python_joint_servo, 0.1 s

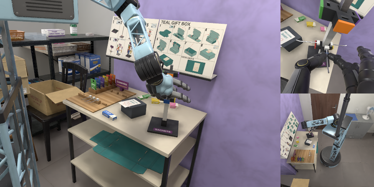R joints -41 98 -47 131 -20 -104 110, 578 11 215, 63 44 -64, 72 -64 26, 0, tips 0 -13 176, 30 100 174, 0 10 178, -30 100 173. Torso joints 830. Base. Camera 111 -694 552, 39 84 -37, 92 -39 7
arm.servo_j([-0.713, 1.717, -0.826, 2.279, -0.352, -1.809, 1.927])
arm.gripper.move(0.000)
arm.move_thumb(0.000, -0.013, 0.176)
arm.move_index(0.030, 0.100, 0.174)
arm.move_middle(0.000, 0.010, 0.178)
arm.move_ring(-0.030, 0.100, 0.173)
torso.move(0.830)
base.move(0.000, 0.000, 0.000)

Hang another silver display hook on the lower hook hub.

arm.servo_j([-0.711, 1.721, -0.819, 2.272, -0.347, -1.805, 1.924])
arm.move_thumb(0.000, -0.008, 0.174)
arm.move_middle(0.000, 0.002, 0.174)
arm.move_ring(-0.030, 0.101, 0.173)
